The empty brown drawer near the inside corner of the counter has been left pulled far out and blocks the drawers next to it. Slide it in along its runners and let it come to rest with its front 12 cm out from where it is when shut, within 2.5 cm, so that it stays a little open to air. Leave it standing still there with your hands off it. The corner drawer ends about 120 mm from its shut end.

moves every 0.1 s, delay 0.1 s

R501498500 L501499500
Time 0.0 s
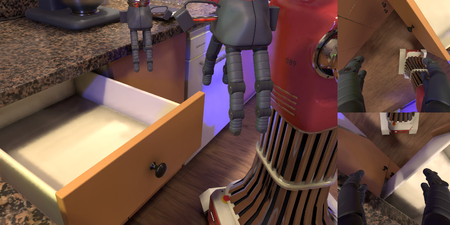C532 R480577451500600500514500401126t518426647i518574647m482574647r482426647e503532528 L524554347500600500485500599126t518574647i518426647m482426647r482574647e601499320

R501497500 L499502501500502502500
R502495500 L497508503501505505500
R502493499 L494516504502508508500
R503490498 L491521505503511510500
R503487498 L489524506503513511500
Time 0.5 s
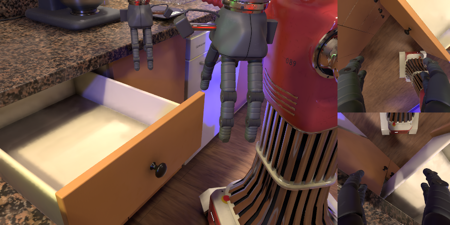C532 R480575451500600500514500401126t518426647i518574647m482574647r482426647e503531528 L521560348490599503496497600126t518574647i518426647m482426647r482574647e603504315

R503486498 L488525506503513512500
R504486498 L488526506503513513500
R504487498 L489526506504513513500
R503487499 L489525507504513512500
R503486499 L488525507503513512500
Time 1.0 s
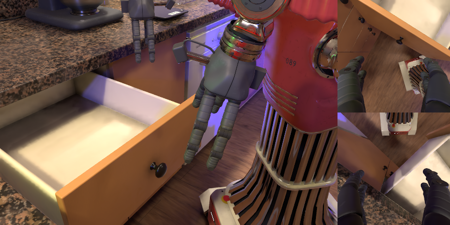C532 R482569450500600500514500401126t518426647i518574647m482574647r482426647e504528526 L514574352471595513521493598126t518574647i518426647m482426647r482574647e604519307

R503486498 L487525507503513513500
R504487498 L487524507503513513500
R504486498 L487525507503513513500
R503486498 L487524507503513512500
R503486498e504488496 L487524508504513512500
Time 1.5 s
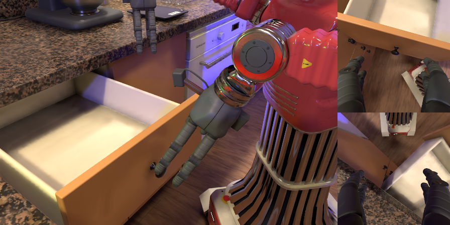C532 R483563449500600500514500401126t518426647i518574647m482574647r482426647e504526525 L507586355457587525542495591126t518574647i518426647m482426647r482574647e604532302

R504487498e505487498 L486522509503513512500
R503489499e506486499 L487518508503511511500
R502492500e505490501 L489512507502508508500
R501495500e503494500 L494507504501504505500
hold
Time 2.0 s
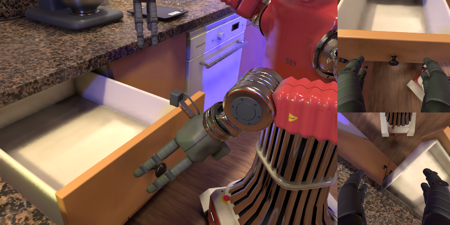C532 R484558448500600500514500401126t518426647i518574647m482574647r482426647e507520524 L500596360449577538559500581126t518574647i518426647m482426647r482574647e603541299

hold
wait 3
R502498500 L501498500
R502497500 L501497501
hold
hold
